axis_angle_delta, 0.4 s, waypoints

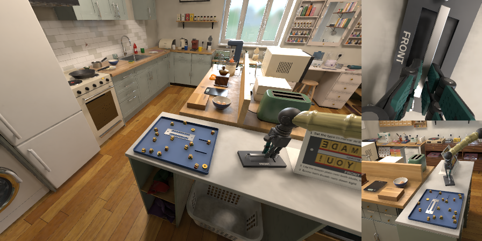R 632 -470 932, 0 3 -100, 100 0 0, 12. Base. Camera 138 -1 1507, 81 0 -59, -1 -100 0

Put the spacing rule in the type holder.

position: 0.0 -0.2 -1.0; rotation: 1.00 0.00 0.02 1.9; gripper: 0.7
base: 0.0 0.0 0.0
